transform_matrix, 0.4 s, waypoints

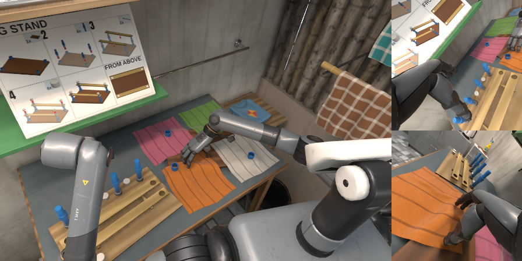R 586 62 844, 0 0 -100, -29 96 0, 85, tips 17 -4 124, 28 98 125, 6 97 125, -17 97 121. L 425 433 1102, 0 0 -100, -100 0 0, 96, tips 17 13 122, 29 -106 123, 6 -107 125, -18 -107 121. Base. Camera -78 283 1730, 67 -20 -71, -22 -97 7
right matrix: -0.958 -0.287 0.002 0.586 -0.287 0.958 0.004 0.062 -0.003 0.003 -1.000 0.844; gripper: 0.085; thumb: 0.017 -0.004 0.124; index: 0.028 0.098 0.125; middle: 0.006 0.097 0.125; ring: -0.017 0.097 0.121
left matrix: 0.000 -1.000 0.000 0.425 -1.000 0.000 0.000 0.433 0.000 0.000 -1.000 1.102; gripper: 0.096; thumb: 0.017 0.013 0.122; index: 0.029 -0.106 0.123; middle: 0.006 -0.107 0.125; ring: -0.018 -0.107 0.121
base: 0.000 0.000 0.000

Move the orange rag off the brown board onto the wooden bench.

right matrix: -0.952 -0.306 0.001 0.587 -0.306 0.952 0.003 0.062 -0.002 0.002 -1.000 0.834; gripper: 0.084; thumb: 0.017 -0.004 0.123; index: 0.028 0.097 0.124; ring: -0.017 0.098 0.121
